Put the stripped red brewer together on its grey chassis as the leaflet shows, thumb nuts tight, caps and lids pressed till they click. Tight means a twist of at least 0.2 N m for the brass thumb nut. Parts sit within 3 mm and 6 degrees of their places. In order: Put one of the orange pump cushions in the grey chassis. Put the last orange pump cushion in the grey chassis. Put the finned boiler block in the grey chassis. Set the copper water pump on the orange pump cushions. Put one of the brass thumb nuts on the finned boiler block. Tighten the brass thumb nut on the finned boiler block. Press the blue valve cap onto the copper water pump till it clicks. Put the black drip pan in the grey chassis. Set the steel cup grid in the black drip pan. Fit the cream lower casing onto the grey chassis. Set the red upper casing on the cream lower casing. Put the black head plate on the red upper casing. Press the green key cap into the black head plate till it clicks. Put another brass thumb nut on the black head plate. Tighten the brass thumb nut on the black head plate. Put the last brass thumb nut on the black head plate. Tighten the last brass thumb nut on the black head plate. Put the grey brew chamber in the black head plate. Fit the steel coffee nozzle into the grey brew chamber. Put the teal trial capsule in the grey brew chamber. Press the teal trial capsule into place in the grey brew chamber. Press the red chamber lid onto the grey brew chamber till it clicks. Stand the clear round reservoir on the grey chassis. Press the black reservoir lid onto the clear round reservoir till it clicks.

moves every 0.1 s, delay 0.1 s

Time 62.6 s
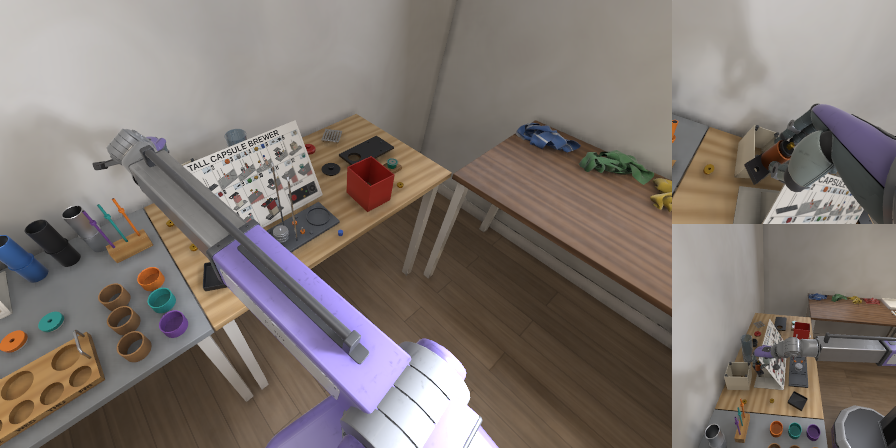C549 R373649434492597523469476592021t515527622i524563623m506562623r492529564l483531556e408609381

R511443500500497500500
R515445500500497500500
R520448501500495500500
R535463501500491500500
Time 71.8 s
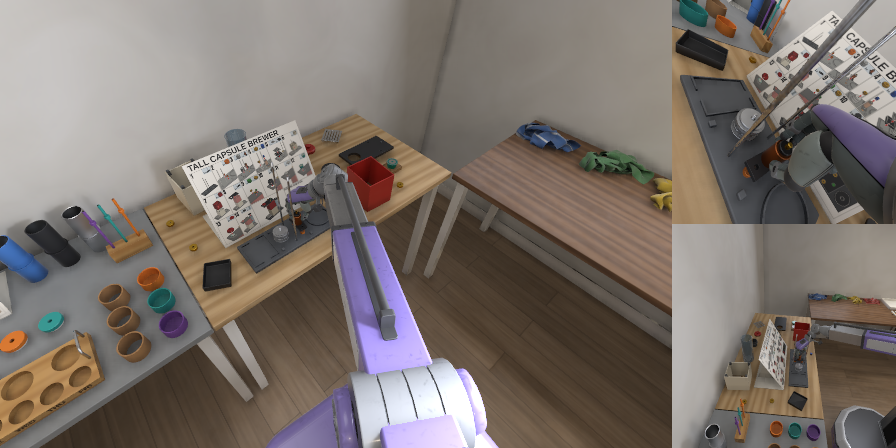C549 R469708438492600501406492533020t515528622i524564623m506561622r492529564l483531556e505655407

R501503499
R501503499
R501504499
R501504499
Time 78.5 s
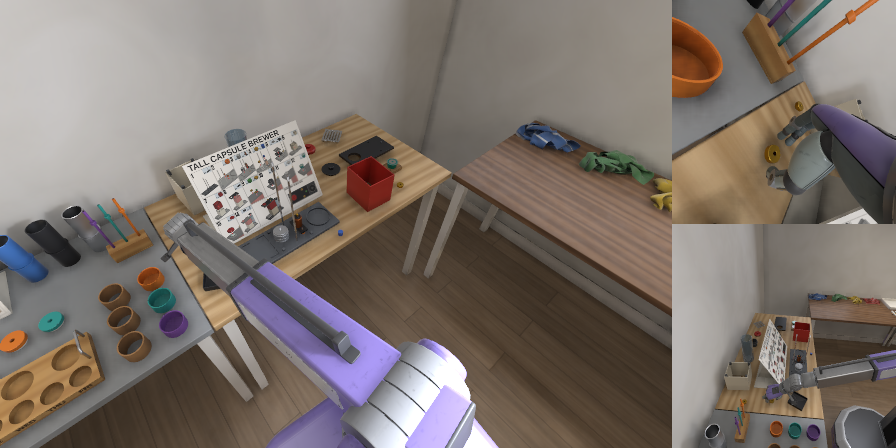C549 R381721417516596521420500560039t515521622i524575623m506574623r492532579l482532570e415664376

R501504500t500505500i500493500m500495500
Rt500507500i500493499m500495500
Rt500504500m500501500
Rt500503498m500498499r500500499
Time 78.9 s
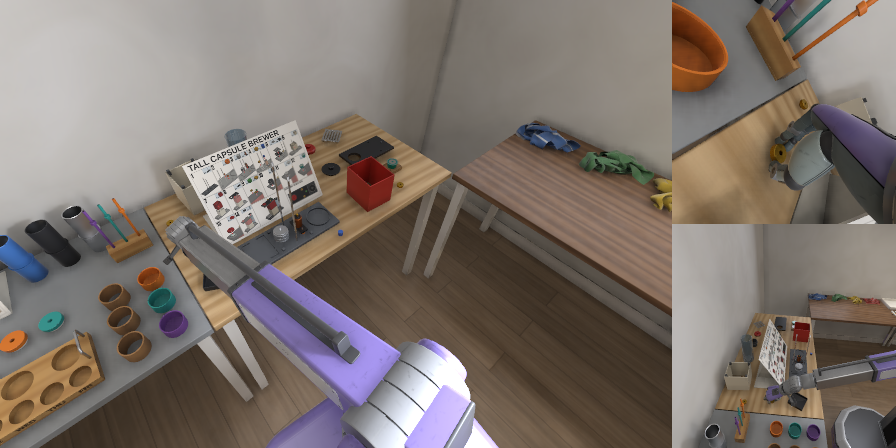C549 R381723417516596521420500560022t515528622i524564623m506564623r492532579l482532570e415667376

Rt501512495i498492498m499493497r500499496l501499498
Rt503521492i498488497m499489496l501499496
Rt503523492i498487497m499489496r500499496l502499496
Rt503522492i498486497m500490496r500499496l502499496
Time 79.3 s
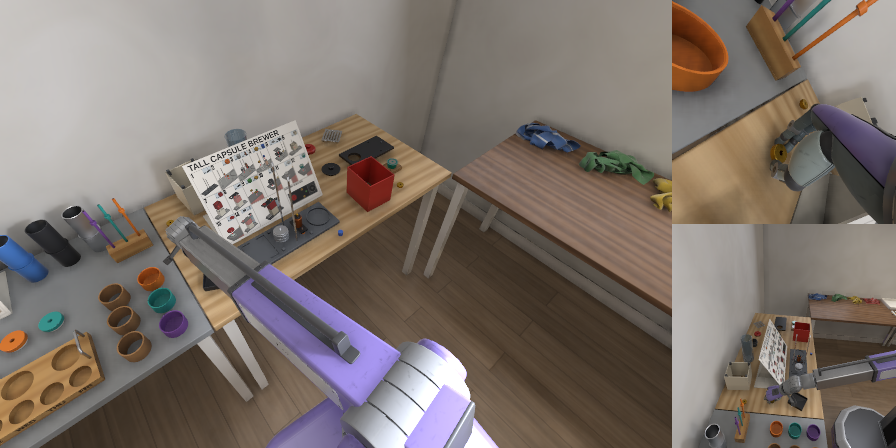C549 R381723417516596521420500560019t515529621i524563623m506563622r492531576l482532568e415667376

Rr500499496l501499496
Rr500499496l501499496
Rt503523491r500499496l501499496
Rr500499496l501500497
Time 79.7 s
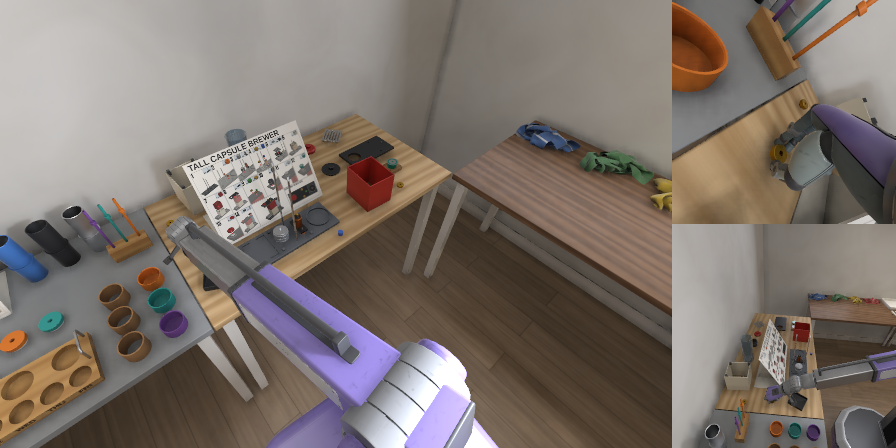C549 R381723417516596521420500560018t514529622i524562623m506562622r492530571l484530562e415667376

Rt504523491r500499496
R501497499r500499496l500501498
R502488499
R504476500r500500496l500501499
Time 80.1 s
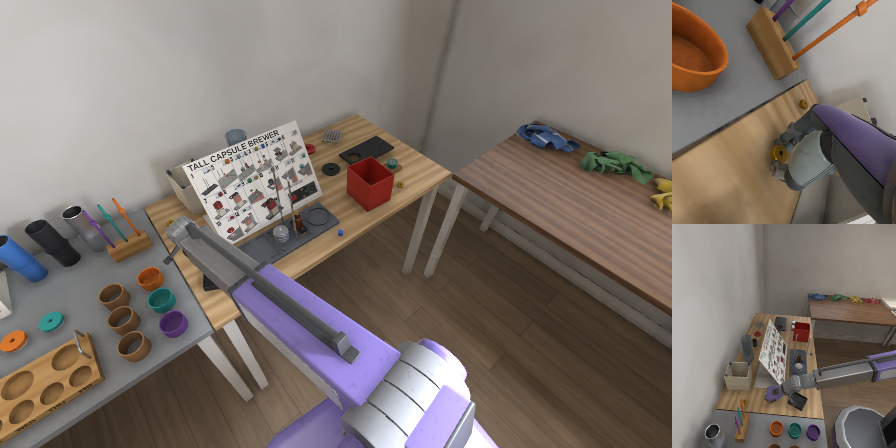C549 R381723417516596521420500560018t514529622i524562623m506562622r492528567l484530558e415665376

R509464501500501500500
R515456502500503500500
R521452503500504500500
R525454503500504500500
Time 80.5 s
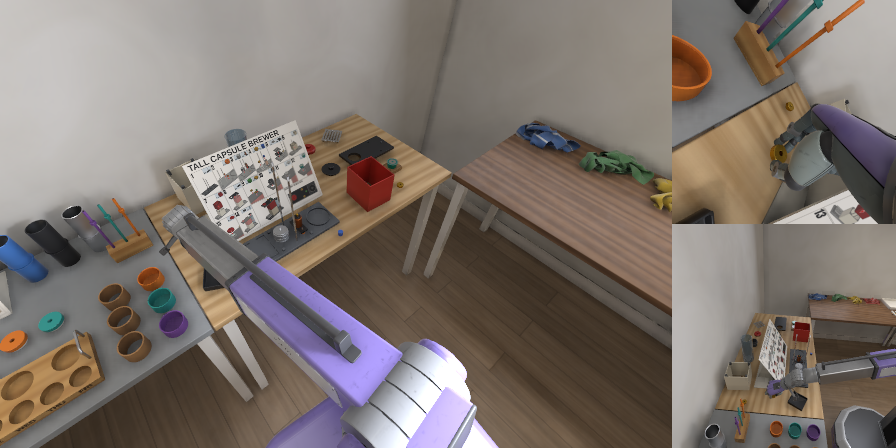C549 R384710417517596521421500562018t514529622i524562623m506562622r492528565l483531557e418655376

R533458504500505500500
R540466505500506500500
R547479506500507500500
R551492507500508500500
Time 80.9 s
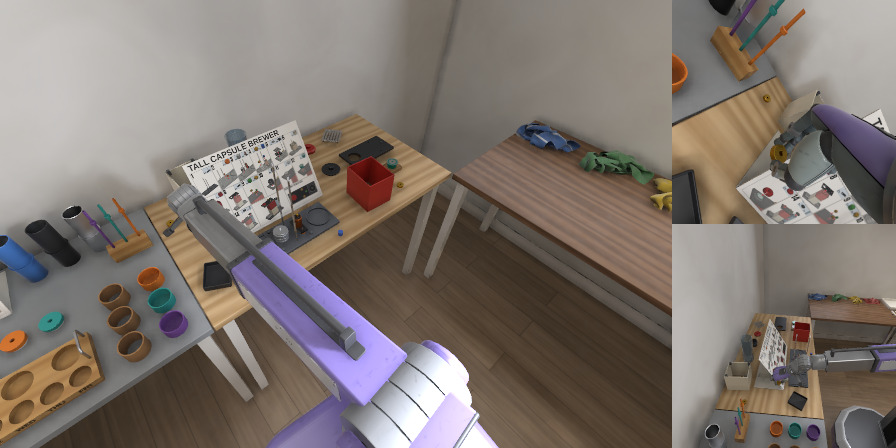C549 R400692419518597519427500568018t514529622i524562623m506562622r492528565l483531557e433639375

R553501507500509499500
R553506507500509499500
R552508507500508500500
R553509507500508500500
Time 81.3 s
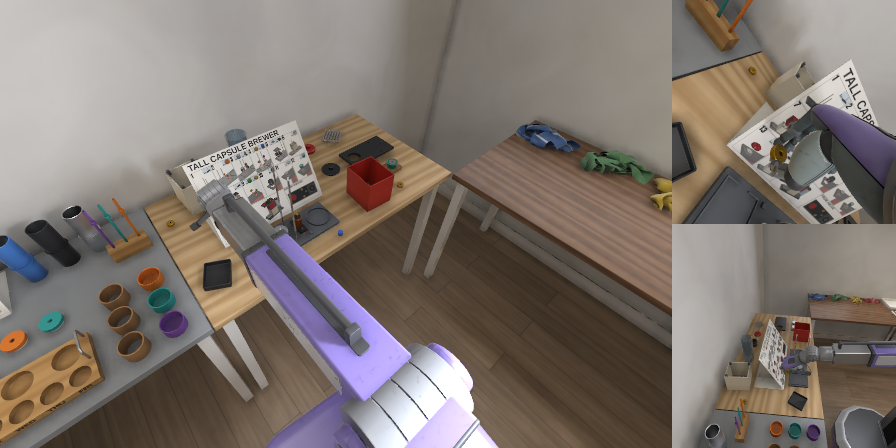C549 R422693422520597517436500577018t514529622i524562623m506562622r492528565l483531557e450640375

R553509507500509499500
R551508507500509499500
R549508506500508499500t505523491r499500498
R543509505500507499500
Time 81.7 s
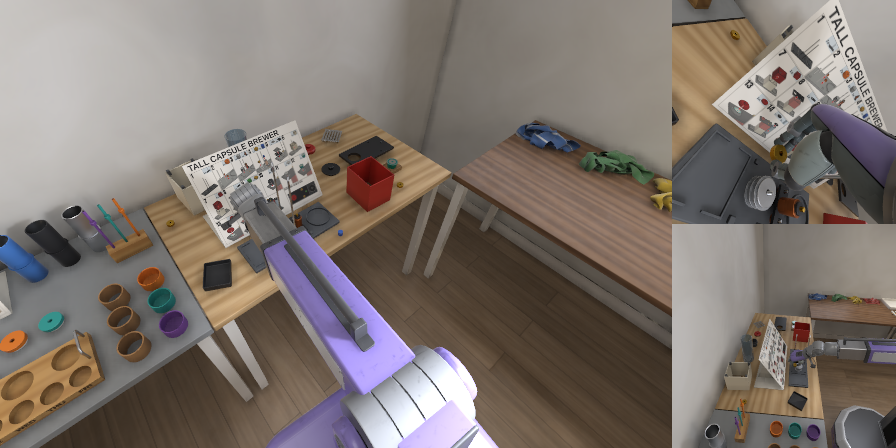C549 R444697425522597514446500584018t514529622i524562623m506562622r492528565l483531557e465644375

R530511504500505499500
R517512502500503500500
R508508501
hold
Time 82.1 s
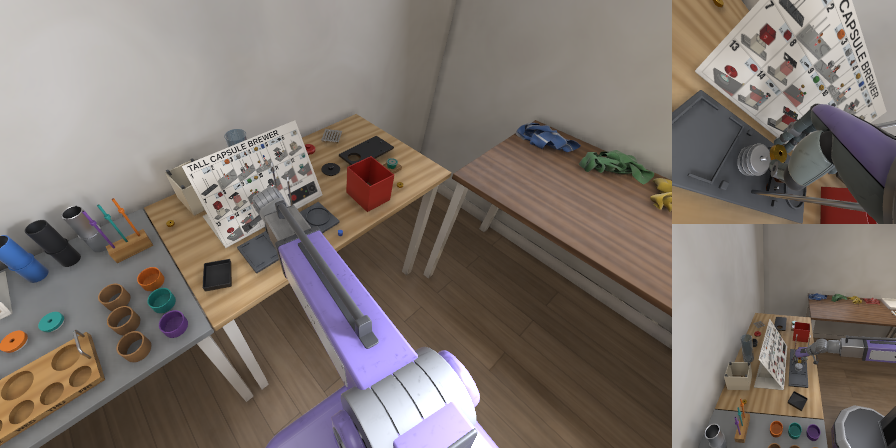C549 R454701426523597512451500587018t515529622i524562623m506562622r492528565l483531557e471647376

hold
R500499499
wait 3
R500500499
hold
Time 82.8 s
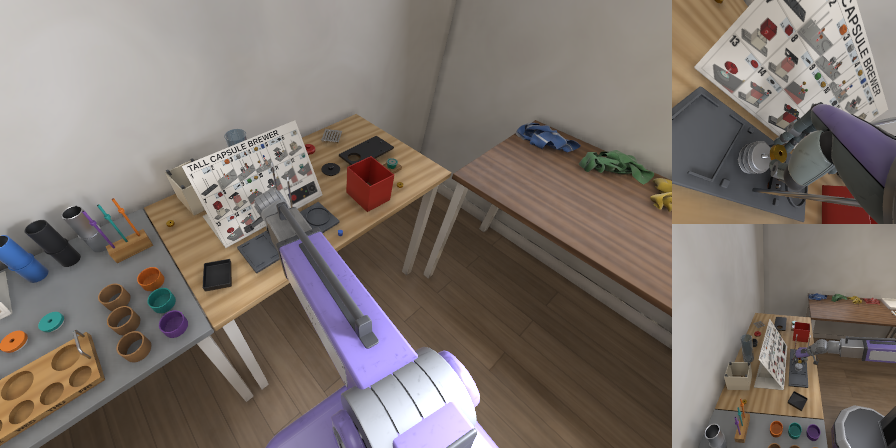C549 R455702426523596512451500587018t515529622i524562623m506562622r492528565l483531557e471648376

hold
R501499500
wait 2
R502501500
R502503500501500499500
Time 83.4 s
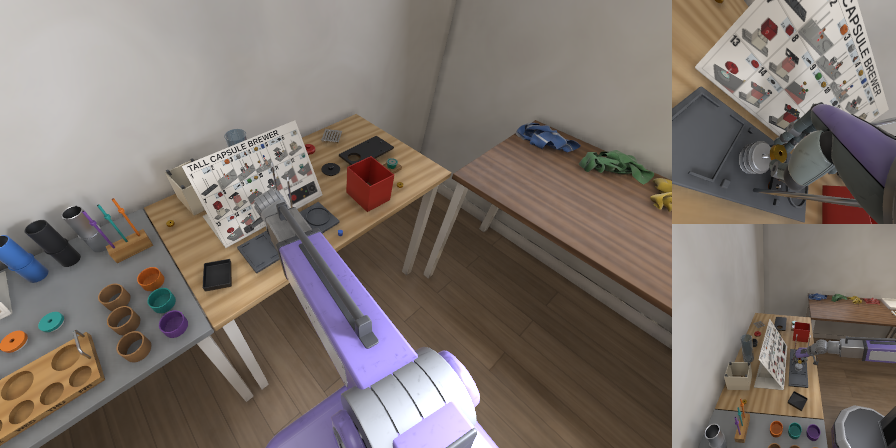C549 R455703426523596512451500587018t515529622i524562623m506562622r492528565l483531557e471648376

R502503500
R501503500500500500500
R501503500
R501503499
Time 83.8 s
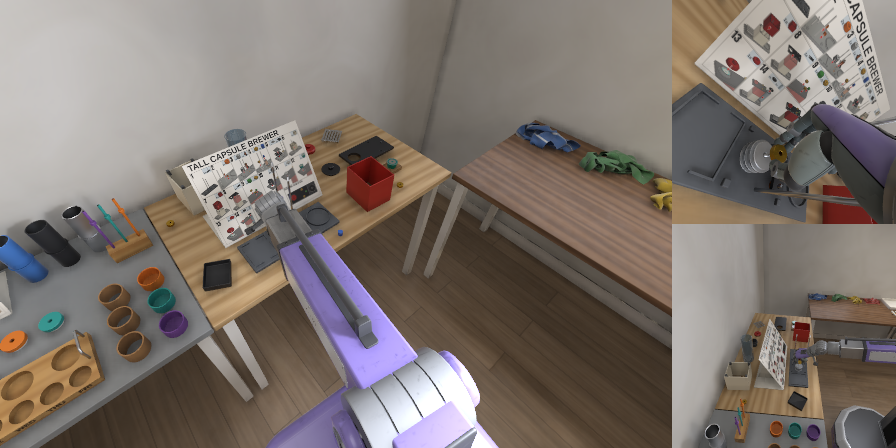C549 R455704426524596513451500587018t515529622i524562623m506562622r492528565l483531557e471649376

R501503499
R500502500
hold
hold
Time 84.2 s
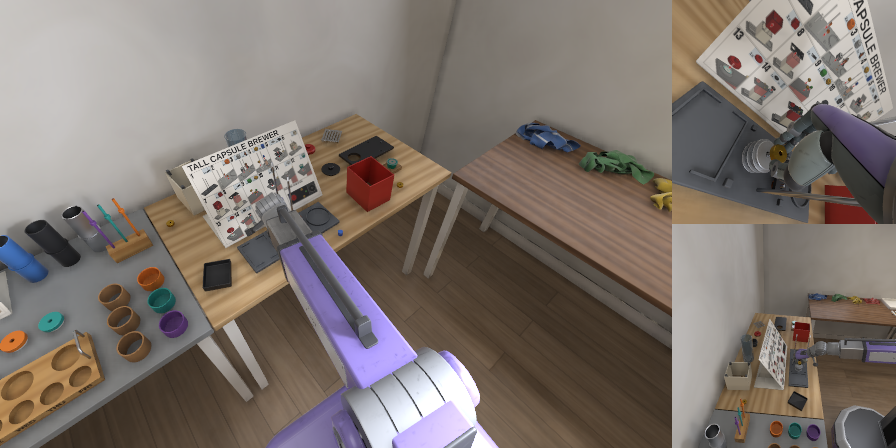C549 R455706426524596513451500587018t515529622i524562623m506562622r492528565l483531557e471650376

R501499499
hold
R501500500
R501502500
R501504500
R501505499
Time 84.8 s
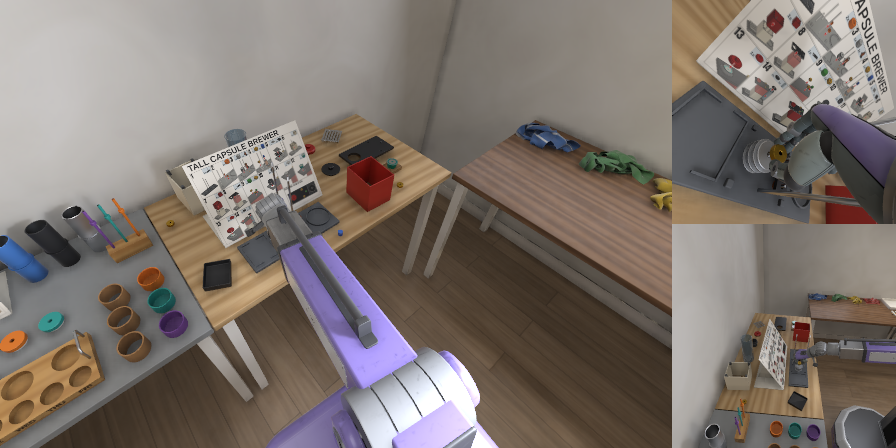C549 R455706426524596513451500587018t516529622i524562623m506562622r492528565l483531557e471651376

R501503499
hold
hold
hold
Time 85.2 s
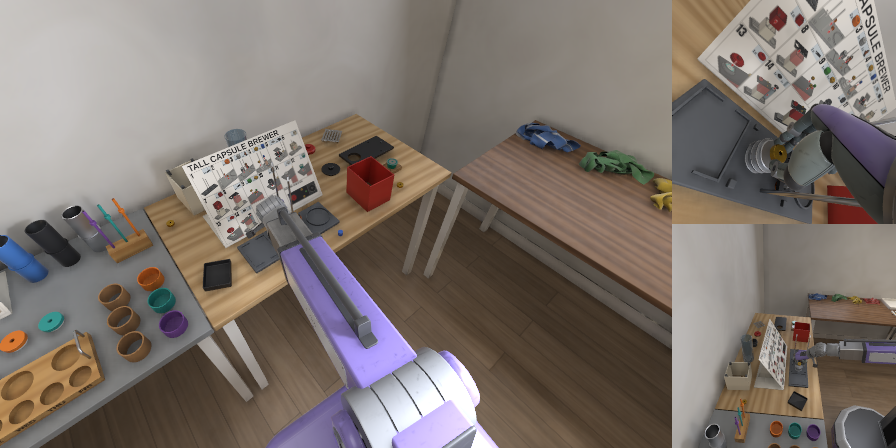C549 R455708426524596513451500587018t516529622i524562623m506562622r492528565l483531557e471652376

R501500499500509500500
R501500499500518500500
R501500499500526500500
R501500500500529500500
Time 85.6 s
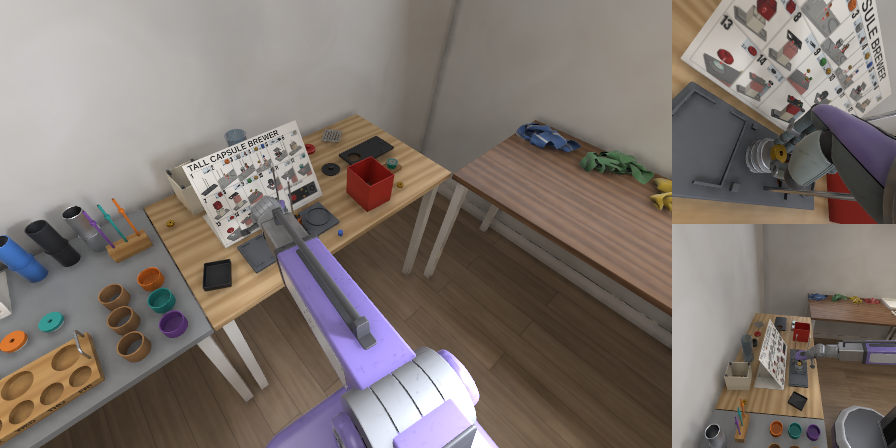C549 R455708426525596509467500594018t515529621i524562623m506562622r492528565l483531557e468652375

R501500499500520500500t504522491i497486496
hold
hold
R501500499500500499500
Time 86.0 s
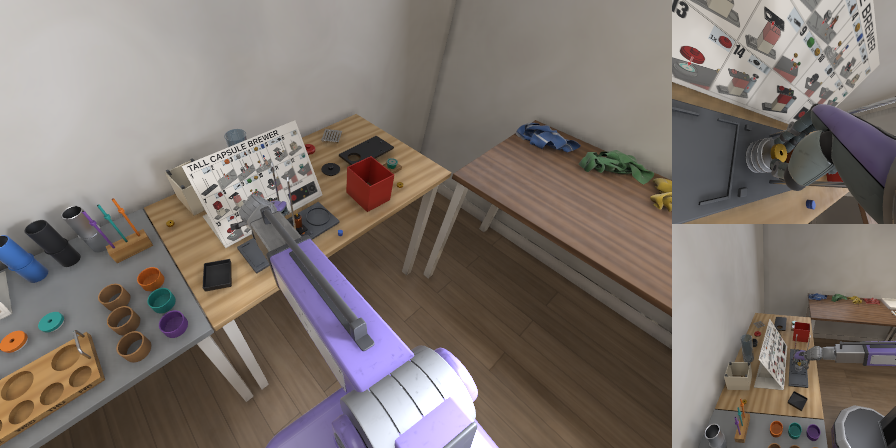C549 R455708426526596503489500599018t515530621i524563623m506563622r492528565l483531557e462653377

hold
hold
R501500499501500500500t503516494i498488497m500492497l501500500
R501500498502500500500t501506498i499496499m500497499r500500499l501500500
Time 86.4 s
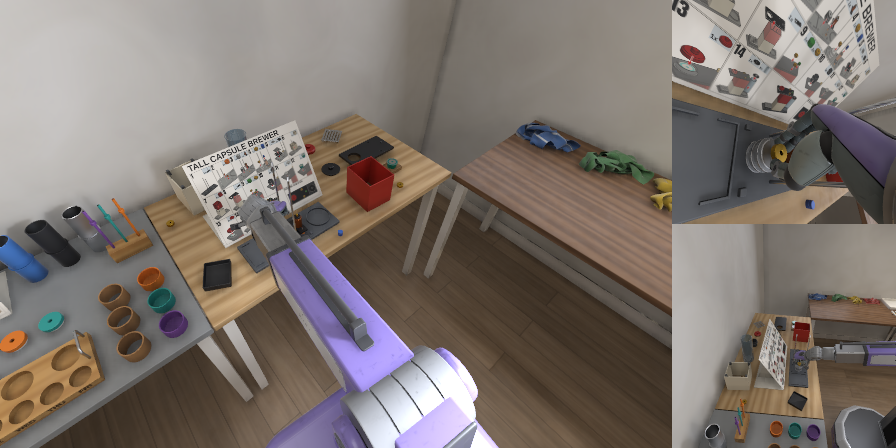C549 R455708426527596504489499599018t515530621i524563623m506563622r492528565l483531557e461653376

R501500498502500500500t500499500i500501500m500501500r500500501l500500501
R501500499502498501500r500500501l500500501
R501500498505490501500t500499500r500500499
R502500497507481502500t500499500i500501500m500501500r500500499
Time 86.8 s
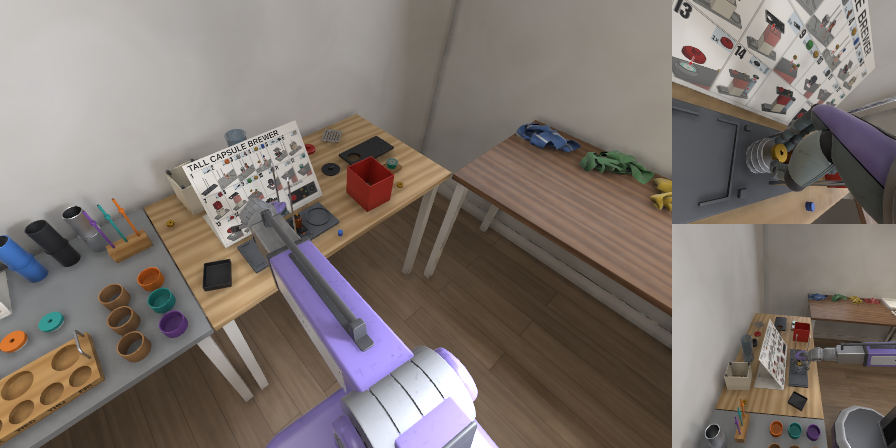C549 R455708426526596510483494598022t515528621i524565623m506565623r492528565l483531557e463654374

R502501496507471503500t500497500i500503500m500503500
R502500497506468503500i500503500
R503498499505479502500t500498500m500502499
R503498500502491501500m500501499
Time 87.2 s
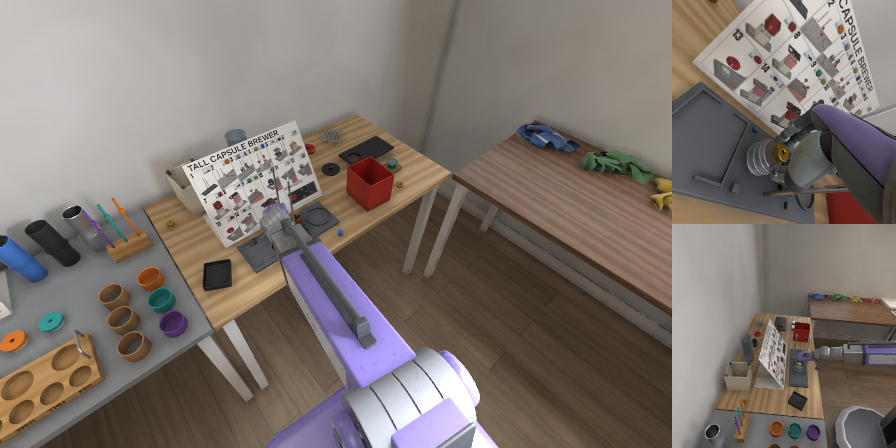C549 R455708426517595525450486585028t515526621i524568623m506568623r492528565l483531557e474656370

R501499500r500500503l500500503
Rr500501506l500500504
Rt500501501i499496500m500500501r499503512l499501513
Rt500504501i499493500m500497501
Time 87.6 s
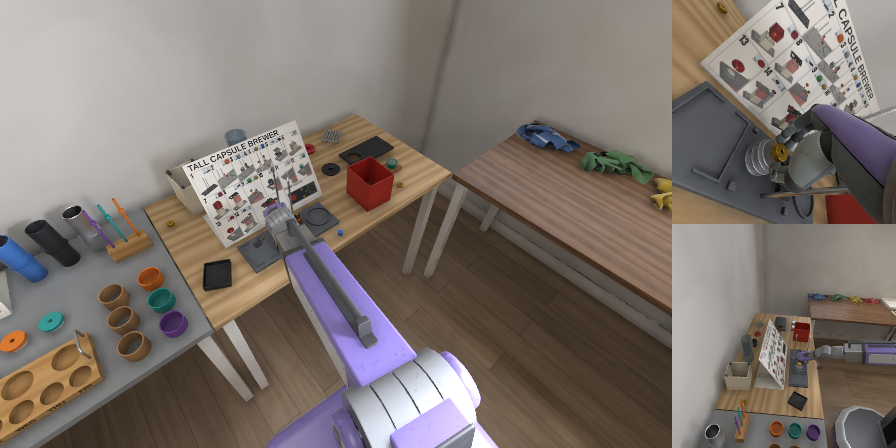C549 R455708426515595526447485583028t515525621i524568623m506569622r492529572l482531563e477656370

R501499500500501500500
Rt500505500i500497500m500495500
R501500499500503500500t500501500i500497500m500499500
R500500499500513500500t501505498i499494499m500498499r500500498l501500500
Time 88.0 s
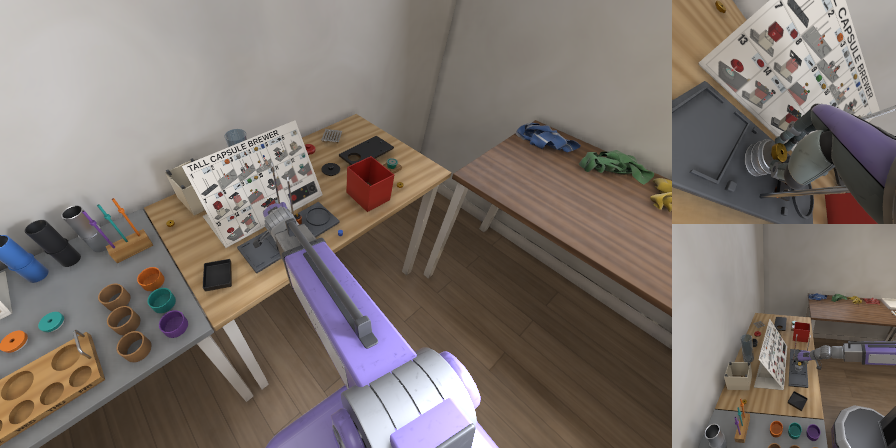C549 R455708426516595526448485584022t515529622i524566623m506566623r491531578l481532570e476656370

R499500500500525500500t501510497i499492499m500495498r500499496l502500497
R499500501500537500500t502511496i498491498m500493497l502499496
R499499502501545500500r500499496l502499496
R499499502501550499500r500499496l502499496
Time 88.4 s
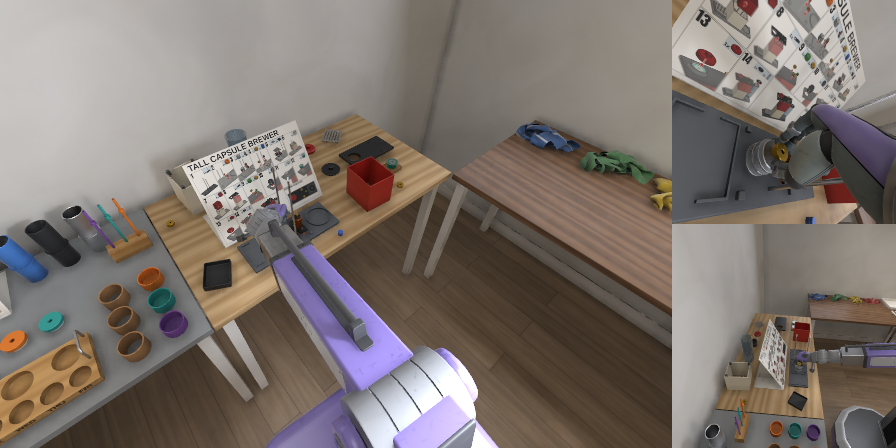C549 R455708426525596515494485599020t515530621i524565623m506565622r491530575l483531566e461657371

R499499502500551499500m500495498r500499496l501499496
R499499503500550499500r500499496l501499496
R500499503500550499500r500499496l501500497
R501499503500550499500t502512497r500499496l501500498
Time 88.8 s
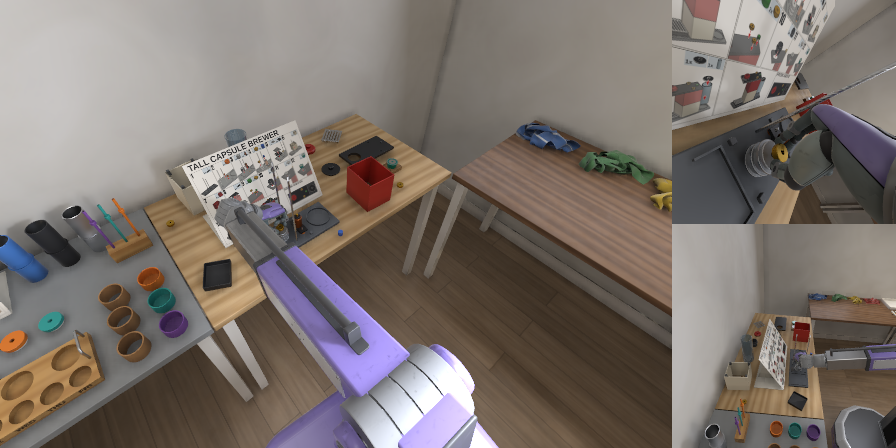C549 R455708426530595498554485583020t514529621i524564623m506565622r492529571l484530561e445657380

R501499503499550500500r500499496l500501498
R502499502499549500500
R502499502499547499500r500500496l500501499
R501499502499530499500
